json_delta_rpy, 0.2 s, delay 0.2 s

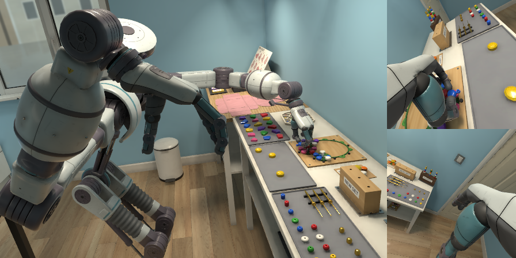R 475 -703 1300, 0 0 -100, 100 0 0, 119, tips 21 -14 152, 30 130 154, 6 130 155. L 820 73 901, -1 0 -100, -47 88 1, 7, tips 24 -38 133, 27 -75 135, 9 -55 79. Camera 611 -1231 1546, -19 91 -37, 98 15 -13

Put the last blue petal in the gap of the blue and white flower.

{"right": {"position": {"x": -0.1, "y": 0.0, "z": 0.0}}, "left": {"position": {"x": 35.8, "y": -16.2, "z": -2.8}, "rotation": {"roll": 0.0, "pitch": 0.1, "yaw": -4.5}, "grip": 0.00}}
